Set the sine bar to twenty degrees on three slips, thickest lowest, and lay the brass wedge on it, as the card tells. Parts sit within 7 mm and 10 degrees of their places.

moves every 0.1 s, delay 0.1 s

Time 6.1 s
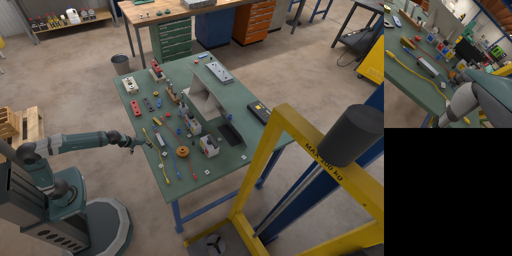C551 R421772429500600500590500543096t515488623i521606624m504606625e320700376

hold
R500499500
R500495500e500495500
R500489500e500489500
R500484500e500483500
R500480500e500480500
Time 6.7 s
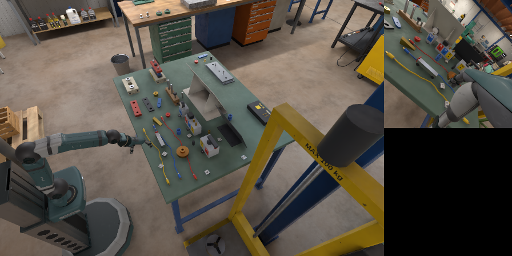C551 R422770429500600500590500543096t515488623i521606624m504606625e320697376

R500476500e500478500
R500474500e499478500
R500474500e499478500
R500477500e500478500
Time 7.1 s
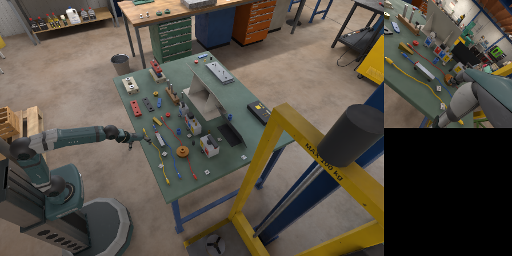C551 R422760429500600500590500543096t515488623i521606624m504606625e319689376

R500478500e500478500
R500479500e500478500
R500478500e500478500
R500479500e500478500
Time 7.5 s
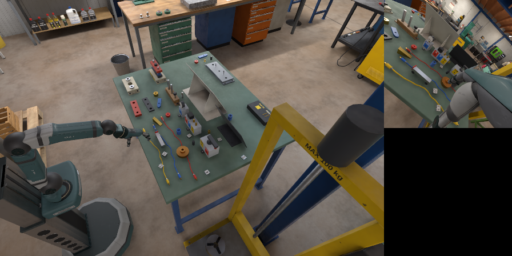C551 R421750429500600500590500543096t515488623i521606624m504606625e319680376

R500479500e500478500
R500478500e500478500
R500478500e500478500
R500479500e500478500
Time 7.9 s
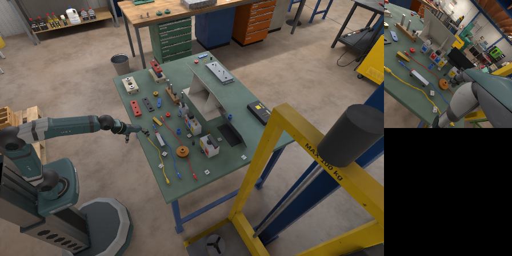C551 R421741429500600500590500543096t515488623i521606624m504606625e319670376

R500479500e500478500
R500479500e500478500
R500477499e500478500
R500477499e500478500
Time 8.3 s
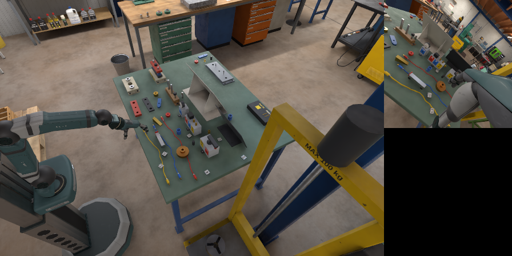C551 R421732429500600500590500543096t515488623i521606624m504606625e319661376

R500478500e500478500
R500479500e500478500
R500479500e500478500
R500480500e500478500
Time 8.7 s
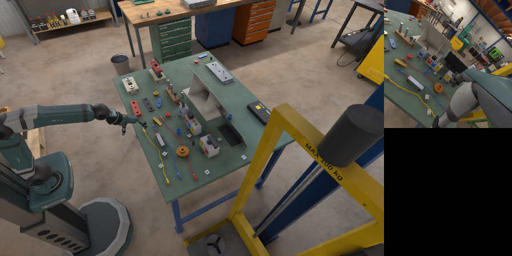C551 R421723429500600500590500543096t515488623i521606624m504606625e319652376

R500483500e501478501
R500488500e501483501
R500494500e501492500
hold
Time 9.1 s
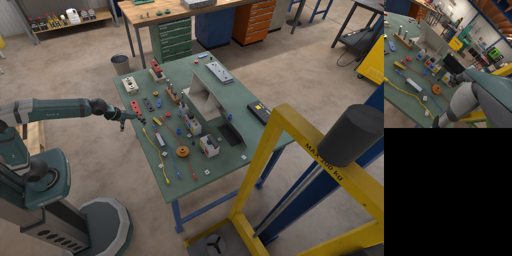C551 R421716429500600500590500543096t515488623i521606624m504606625e320643376

hold
hold
hold
R501497500t500501500i500499500m500499500
R503486501499498499500t500512501i500488501m500488500
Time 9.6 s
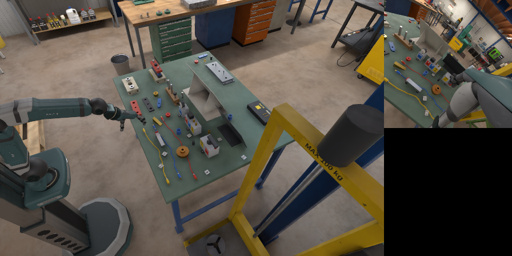C551 R421715429500600500590500543096t515488623i521606624m504606625e320643376

R507473503498497498500t500511501i500487501
R510460505498496498500t500515501i500486501m500488500
R513454506497495498500t500512500i500488500m500488500
R521457507496494497500t500513500i500489500m500488500
